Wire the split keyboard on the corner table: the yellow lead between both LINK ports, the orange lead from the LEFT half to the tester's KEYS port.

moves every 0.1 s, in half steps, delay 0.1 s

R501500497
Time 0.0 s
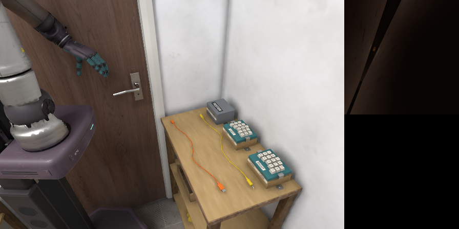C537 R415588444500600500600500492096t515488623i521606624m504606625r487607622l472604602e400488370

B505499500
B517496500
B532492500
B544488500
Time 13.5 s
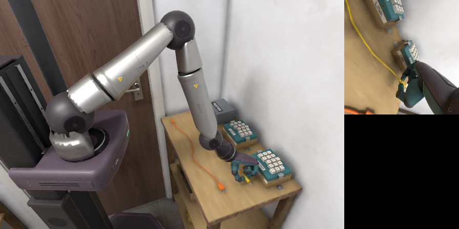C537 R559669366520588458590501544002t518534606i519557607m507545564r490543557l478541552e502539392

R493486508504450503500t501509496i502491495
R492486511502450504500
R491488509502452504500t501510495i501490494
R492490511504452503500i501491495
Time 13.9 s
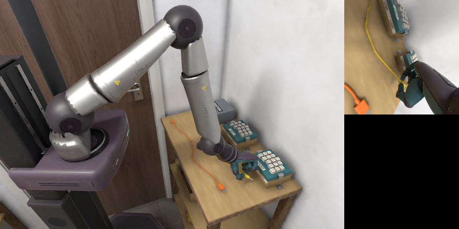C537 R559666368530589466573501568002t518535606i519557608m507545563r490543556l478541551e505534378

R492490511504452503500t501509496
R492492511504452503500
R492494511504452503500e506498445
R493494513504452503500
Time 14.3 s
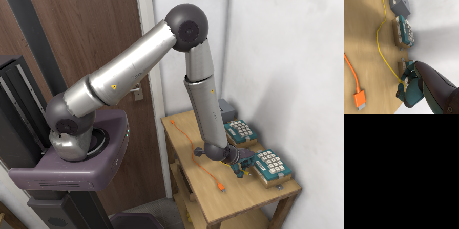C537 R558665371537590476551502586002t518534606i518557608m507545563r490543556l478541551e506531366

R493496513502452504500t501508496i502492495
R494498514502452504500
R496498515502452504500
R498500514502452504500t500508496i501492496
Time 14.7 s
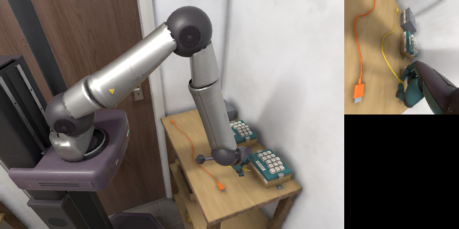C537 R557664374540591489524501597002t518535606i519557608m507545563r490543556l478541551e507532359

R499502516502450504500
R503506514502452504500
R507506514502452504500
R511506512502452504500t500505498i500494497r500501499
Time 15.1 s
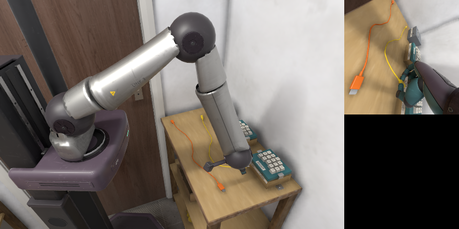C537 R558665378540592501495501600002t518535606i519557608m507545563r490543556l478541551e509535358

R516504510501460502500t500503499i500496498
R518504509501474502500m500499501r500500501l501500501
R516502505m500499502r500499502l501500502
hold
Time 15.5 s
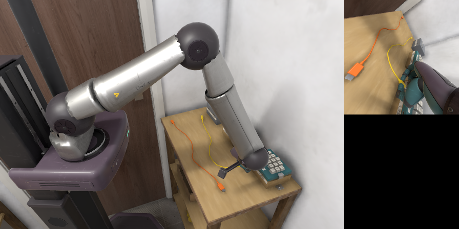C537 R560666380537592511471500596002t518534607i518557608m507545563r490543556l478541551e511540360

R503498501502500499500
hold
Rm500500502r500499501l500499501
hold
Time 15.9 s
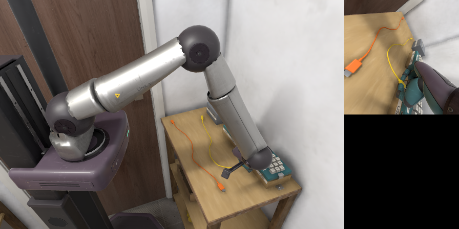C537 R561666381537592512469500595001t518534607i518557608m507544565r490542558l478541552e512541361

R497498499500498500500
R497496499499494498500
hold
R500496500
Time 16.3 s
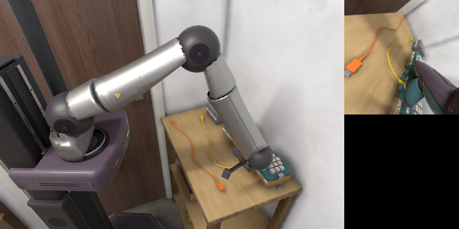C537 R561666381537592513467500595001t518534607i518557608m507544566r490541559l478540553e512541361

R503498501502498499500
R505498502
R507498501
R507498501500500500500
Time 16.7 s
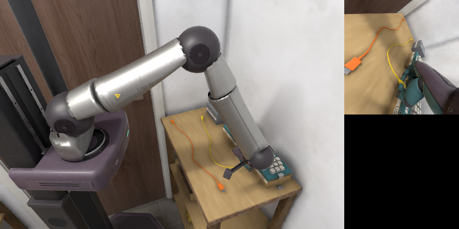C537 R562666381537592514466499594001t518534607i518557608m507544566r490541559l478540553e512542361

R507498501
R505498502
R505498502
Rt500504498
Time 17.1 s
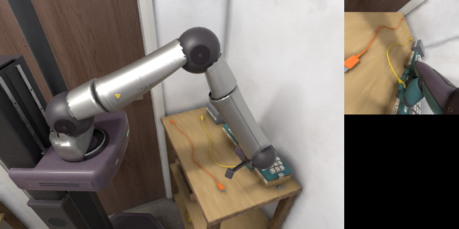C537 R563666382537592514466499594001t518534607i518557608m507544566r490541559l478540553e512542361

Rt500505498i501495497m500500499r500501499l501501499
Rt500506498i501494497m500500498r500501498
R502498499t500507497i501494496m500500497l500501498
Rt500508496i502493496m500501498r500501498
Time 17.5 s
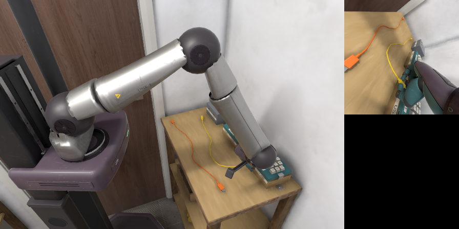C537 R564666382537592514466499594001t519534607i519556608m507544565r490542558l479541552e512542361

hold
Rt500509495i502491495
R502498499499494498500t500515491i502486491l501500501
R504498498497488499500t501521487i503481486
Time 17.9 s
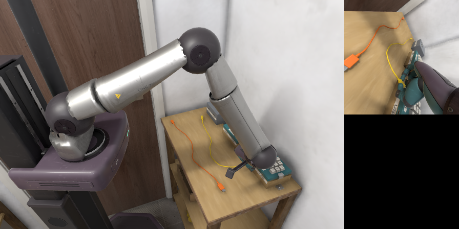C537 R564666382537592514466500594001t519534607i520556608m507545563r490543556l478542551e512542361

R506498499497484499500
R512496501495484498500t501522486l500500499
R515496504499484498500m500500499
R515496504504484500500
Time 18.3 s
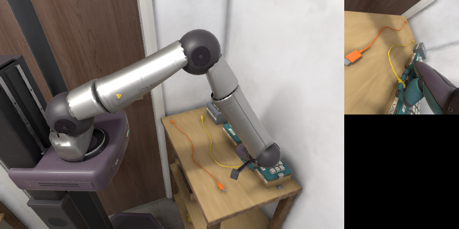C537 R565666382536592515458502591001t520535607i519556607m507545563r490543556l478542551e513544363

R517496503496486497500
R517496503483490493500
R518496504488494495500
R518496504506498499500
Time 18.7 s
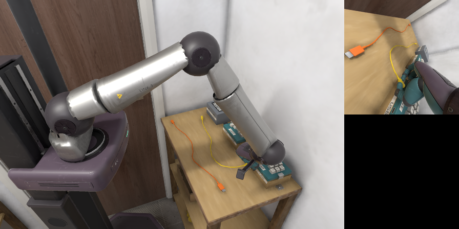C537 R566666382536592514451506587000t522536607i519556607m507545563r490543556l478542551e513545364

R517496503513502503500
R513496500504508500500
hold
R510496502496506497500
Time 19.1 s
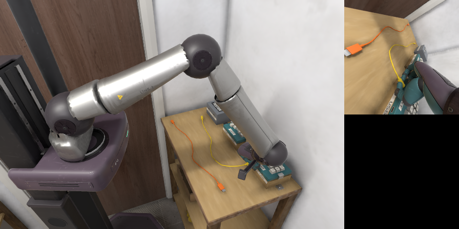C537 R567666383535592517452502588000t523536607i519556607m507545563r490543556l478542551e514547364

hold
hold
R502496499
R495498498500500500500t498515490i503485491
R492498497t499506497i501494497
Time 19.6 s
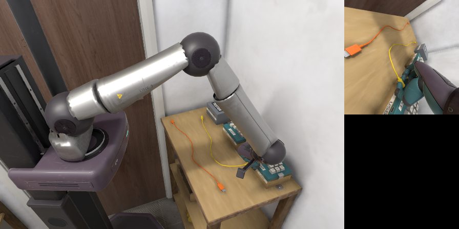C537 R567666383536592515453503588000t523536607i519556607m507545563r490543556l478542551e513546365

Rt500499500i500501500
Rt501497501i500503500
Rt501495500i500505500
Rt498492500i499509500m500499505r500498503l500499504
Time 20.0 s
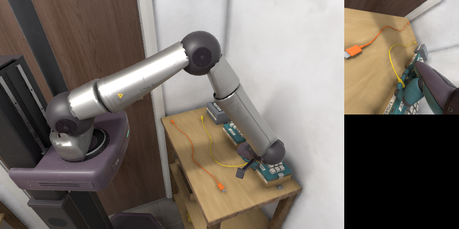C537 R566666383536592515453503588003t522534607i519558607m507545563r490543556l478542551e513545365

Rt496493500i499507500m500498507r500499503l500499503
Rt496498499i499504500m500498507r500498507l501498506
Rt497501499m500500506r500500504l500500503
Rm500500505r500500504l500500503
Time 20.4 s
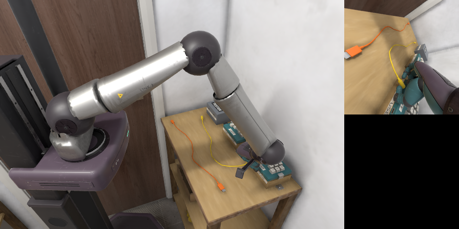C537 R566666383536592515453503588013t519527607i518566607m507543569r490541560l478540555e513545365

Rr500500502l500500502
Rr500500502
hold
Rr500499501l501500501
R497496499r500499501
R488482508500498500500
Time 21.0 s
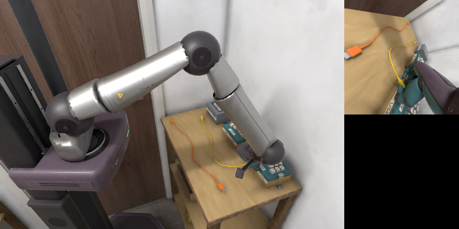C537 R566666383536592515453503588011t518528606i517566607m507543574r490541565l478540559e513545365

R480466522502496499500t499494500i499506500r500500501l500499501
R465458547502492499500t499491500i499509500
R457458571502488499500t499492500
R449466595502482499500t499496500
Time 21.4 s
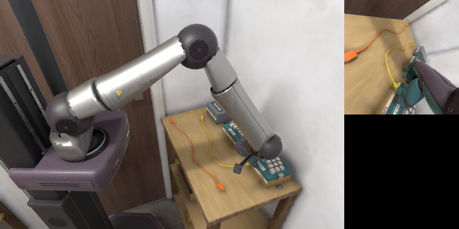C537 R563662386536592517452503587019t517523606i517571607m507543574r490540566l479539560e511541366

R449474607504480498500
R448482614504478498500
R450488615504476498500
R450494617504474498500
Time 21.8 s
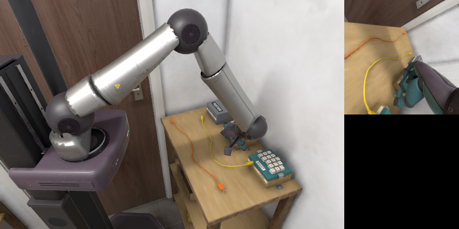C537 R555657404535591522442502582024t516520606i516575607m507543574r490540566l479539560e506535375

R451498617504474498500
R451502617504474498500
R451504617504474500500e489516548
R451508617506474499500
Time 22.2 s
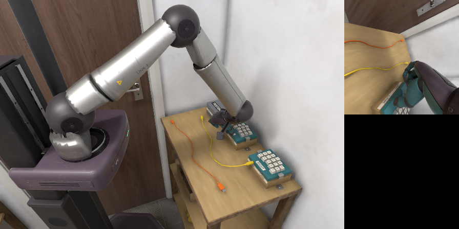C537 R546656425531591529430502572024t516520606i516575607m507543574r490540566l479539560e503535385

R454512617505476497500
R454518617504476498500
R455524615504476498500
R458528607504478498500
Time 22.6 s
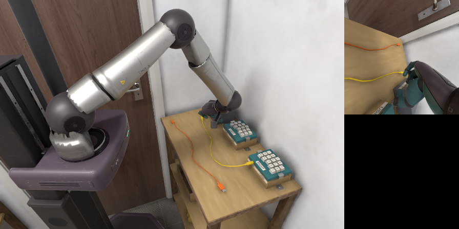C537 R538659446527590535420501560024t516520606i516575607m507543574r490540566l479539560e501539394

R463534595504482498500
R469538576504486498500
R475540557504488498500
R484536535
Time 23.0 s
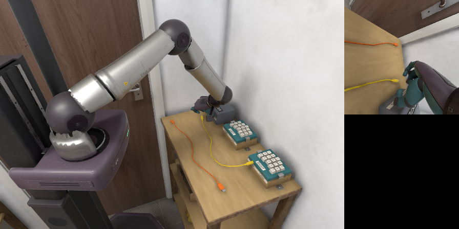C537 R531665464523589540413500550024t516520606i516575607m507543574r490540566l479539560e499548403

R490530521502496499500
R496520509
R496510502
hold
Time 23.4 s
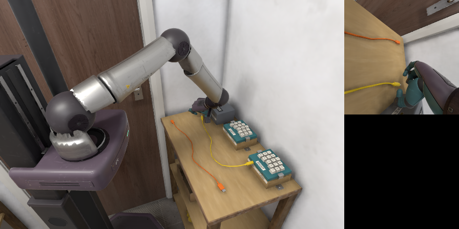C537 R529671469522588541412500547024t516520606i516575607m507543574r490540566l479539560e499554406

hold
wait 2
R497510499500498500500
R494522501
R494530501
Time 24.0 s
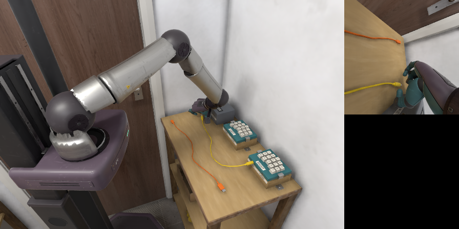C537 R529671469522588542412500547024t516520606i516575607m507543574r490540566l479539560e499555407

R493526499
R489514496500496500500
R482506496500492500500
R478498496500490500500
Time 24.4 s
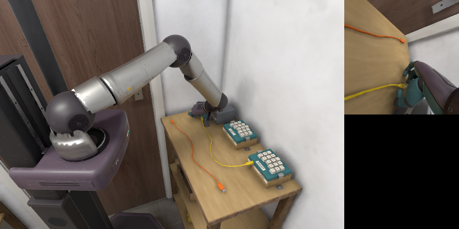C537 R528676470521588542411500546024t516520606i516575607m507543574r490540566l479539560e500559407

R477498494500488500500
R477498494500488500500
R478496496500488500500t500504500i500495500
R490484498500486500500
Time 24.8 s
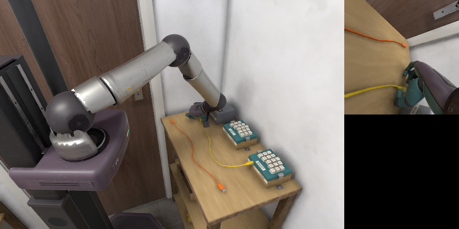C537 R525676469519588543408500540024t516519606i516575607m507543574r490540566l479539560e499558408

R504474500500484500500t501504500i501495500
R517474503500484500500i501495500
R521482501500484500500t501502500
R513492500t500502500
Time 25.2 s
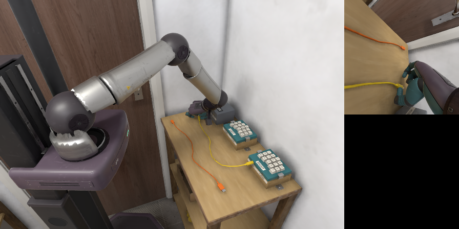C537 R525673469515588544405500531017t517524606i517568607m507543574r490540566l479539560e498558409

R508496498t500503500
Rt499500500i500499500
Rt500503499i500495499m500500498r500500498l500501498
Rt500501500i500499500m499500500r500500499l500501500
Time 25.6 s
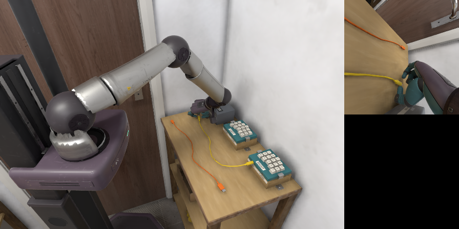C537 R527672469512588545404500527013t517526606i518566607m507543574r490540566l479539560e499560409

R497498499500496500500t501500500i500501500r500500501
R497498499502484499500t500500501r500500501
R499500498502472499500
R499502498500462500500e504546504
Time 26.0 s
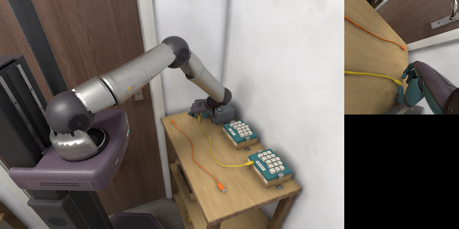C537 R527672469511588545403500524012t517527606i518565607m506543574r490540566l478540560e499561409

R499504498500460500500
R499508498500472500500l501499500
R499514498
R499518498
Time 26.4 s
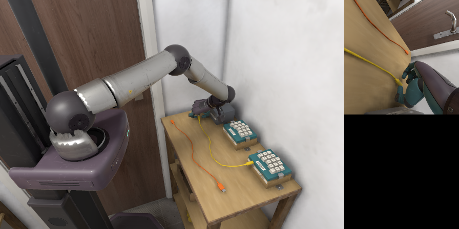C537 R526673469501588547400500503012t517528607i518566607m506543574r490540566l479539560e499568410

R496518497
R497512499
hold
hold
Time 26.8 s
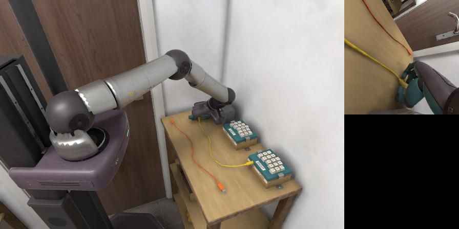C537 R526676469501588547400500501011t517528607i518566607m506543574r490540566l479539560e499571410

Rt501505500i500496501
hold
Ri500496501
Ri500495500
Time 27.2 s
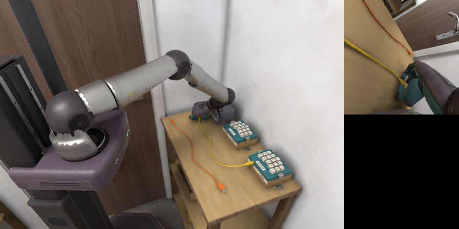C537 R526676470501588547400500501006t518532606i518563608m506543574r490540566l479539560e499571410

Rt500501500
Rt500502500
Rt500502500i500498500
Rt500502499i500496499l500500499
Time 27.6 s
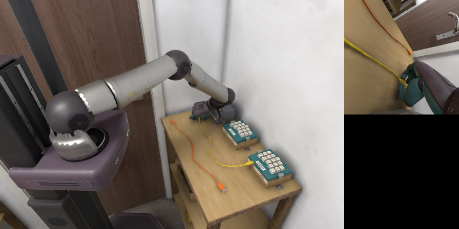C537 R526676470501588547400500501002t518534606i518560607m506543574r490540566l479539560e499572410

Rt501507496i502491496m501500498r500500497l500500498
Rt502512493i503487493m501500497l501500497
Rt501510494i502489494m500500497r500500497
Rt501510495i501489495m500500497r500500497l501500497
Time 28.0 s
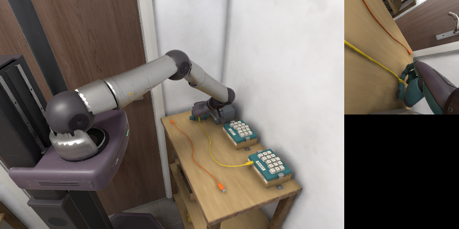C537 R526676470501588547400500501000t518536605i522558607m507543571r490540563l479539557e499572410

Rt501508496i499491496m500500497r500500497
Rt501508496i501492496m500500497r500500497l500500498
Rt500506497i499493497m500500497r500500497l500500498
R498502496t501505497i500494497m500500497l500500498
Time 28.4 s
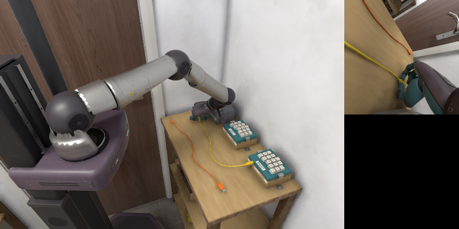C537 R526676470500588547400500501000t518535606i520558607m506543568r490540560l479539555e499572410

Rt501504498i500496498m500500497r500501497l500501498
R499494498
R498484496t500503499i500497499m500501498l500501499
R500470487500504500500t500502499i500498499r499501499l500501499
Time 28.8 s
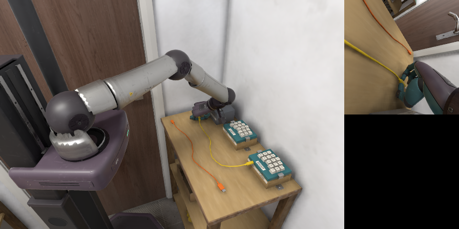C537 R527676469501588547400500501001t518535606i519557607m506543564r491541557l479540552e499571410

R504458473500510500500t500503499m500501500r499502500l500501500
R510454453500522500500t500504498i501497498m500501500l500501500
R515458436498534501500i501496498r500501500
R517468427496544502500t500505498i501495498r500501499l500501499
